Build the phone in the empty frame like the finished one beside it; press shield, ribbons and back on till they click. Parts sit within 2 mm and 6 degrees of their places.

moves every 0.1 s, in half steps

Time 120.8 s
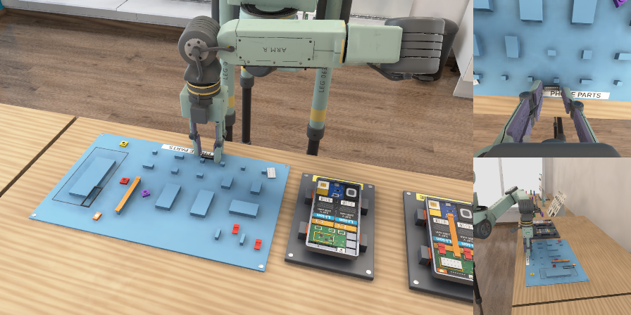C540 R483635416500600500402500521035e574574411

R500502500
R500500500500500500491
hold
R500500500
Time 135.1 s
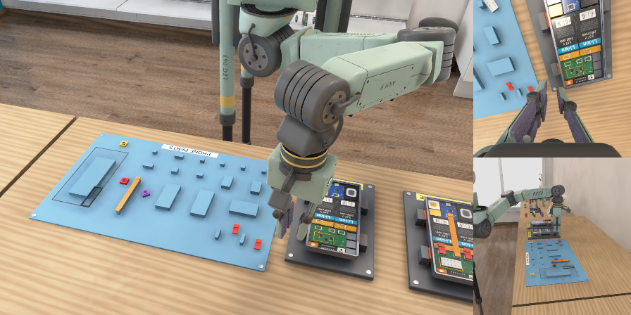C540 R521624355500600500584500445018e583581418

R443500528500580500500e486502484
R446500526500582502500e483484489
R450498525500580502500
R452500524500582500500
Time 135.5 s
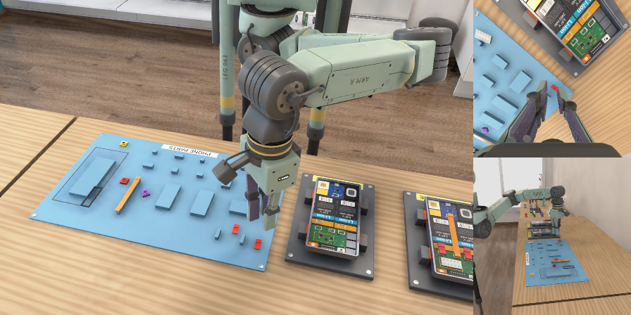C540 R509624360500600500539500408018e580580415

R452502523500582500500
R454500522500582500500e480498482
R457500521502578500500e481484488
R457500521502580500500e480494484
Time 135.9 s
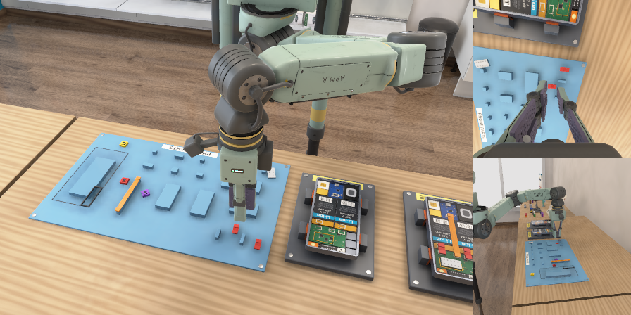C540 R500624365501600500481500402018e576580411

R457500521500580502500
R457500519500580502500
R457500521500580500500e478494484
R457500521500582500500e477482488
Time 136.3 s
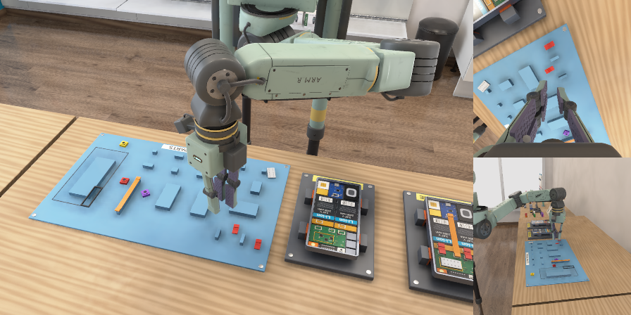C540 R491624369500600500429500430018e572581407

R457500521500580500500
R457500519500580500500
R457500519500580500500
R457500521500580500500e472490485
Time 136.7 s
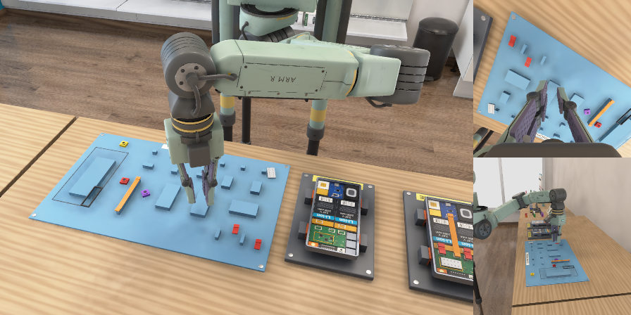C540 R481624373500600500402500481018e566582402

R456500524500580500500e471482488
R454500524500580500500e467498480
R450500525500582502500
R450500523500582502500e458514474
